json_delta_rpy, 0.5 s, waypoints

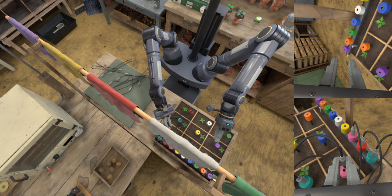R 606 157 180, 38 67 -64, 87 -50 0, 11. L 536 394 267, 76 26 -59, -57 -17 -81, 20. Base. Camera 786 183 1018, -27 -26 -92, -60 80 -5

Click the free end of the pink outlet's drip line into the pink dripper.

{"right": {"position": {"x": -0.5, "y": 0.8, "z": -30.6}, "rotation": {"roll": -2.3, "pitch": 1.0, "yaw": 0.0}, "grip": 0.00}, "left": {"position": {"x": 0.5, "y": -0.3, "z": -0.1}}, "base": {"forward": -0.1, "left": -0.2, "turn_left": 0.0}}
